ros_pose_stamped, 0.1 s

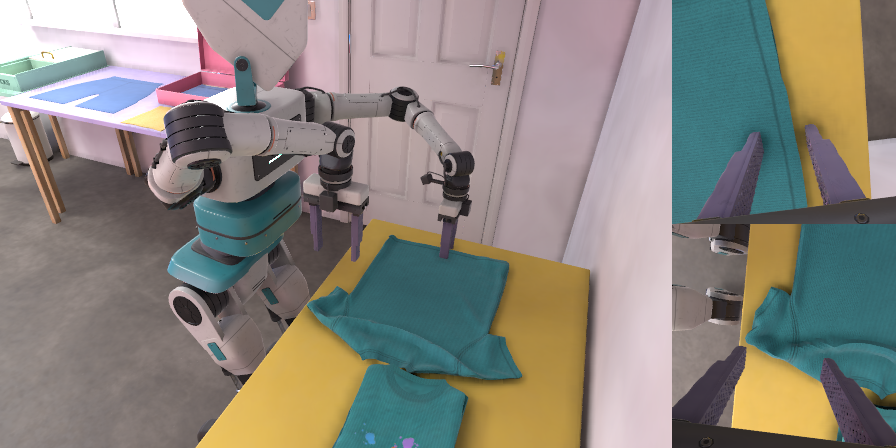R 342 -93 188, 0 0 -100, 100 4 0, 80. L 504 262 14, 0 -5 -100, -3 100 -5, 46. Base. Camera 752 -856 811, -40 74 -54, 88 47 -1
right_pose: {position: {x: 0.3421, y: -0.0932, z: 0.1883}, orientation: {x: -0.694, y: -0.720, z: 0.001, w: 0.001}}
right_gripper: {position: 0.0795}
left_pose: {position: {x: 0.5039, y: 0.2623, z: 0.0136}, orientation: {x: -0.016, y: 1.000, z: -0.024, w: 0.001}}
left_gripper: {position: 0.0455}
base: {forward: 0.0000, left: 0.0000, turn_left: 0.000}

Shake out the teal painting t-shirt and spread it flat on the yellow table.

right_pose: {position: {x: 0.3425, y: -0.0931, z: 0.1883}, orientation: {x: -0.694, y: -0.720, z: 0.001, w: 0.001}}
left_pose: {position: {x: 0.5039, y: 0.2623, z: 0.0117}, orientation: {x: -0.016, y: 1.000, z: -0.025, w: 0.001}}
left_gripper: {position: 0.0395}
